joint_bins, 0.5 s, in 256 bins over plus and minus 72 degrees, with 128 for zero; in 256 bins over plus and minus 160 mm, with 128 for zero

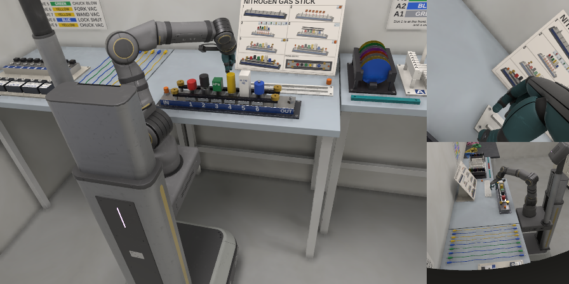R joints 101 -19 51 112 49 61 -66, 394 -177 954, 0 0 -100, 100 0 0, 18, tips 13 18 104, 13 60 105, 6 37 62. Torso joints 388. Base. Camera -700 -477 1509, 74 27 -62, 27 -96 -9

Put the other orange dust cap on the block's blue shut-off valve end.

128 128 128 128 128 128 128 57 128 128 128 128 128 128 128 128 128 128 128 31 128
